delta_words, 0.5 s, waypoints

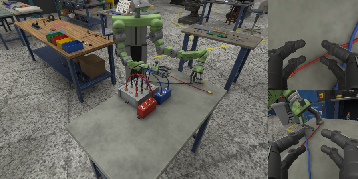R 293 711 1182, 97 17 -17, -19 14 -97, 30, tips 18 -23 146, 18 23 146, -18 23 146, -18 -23 146. L 524 791 1141, -24 88 -41, -24 36 90, 30, tips 19 23 146, 18 -23 147, -18 -23 146, -18 23 146. Base. Camera 852, 0 60 80, 100 1 0

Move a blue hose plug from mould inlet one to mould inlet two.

R left 24 up 40 near 54 tipnear 6 cw 25 tipright 22 close 1t500499500i500500500m500500500r500500500 L left 45 up 12 near 24 tipnear 9 ccw 5 tipleft 13 open 1i500499500m500500500r500501501 B500500500
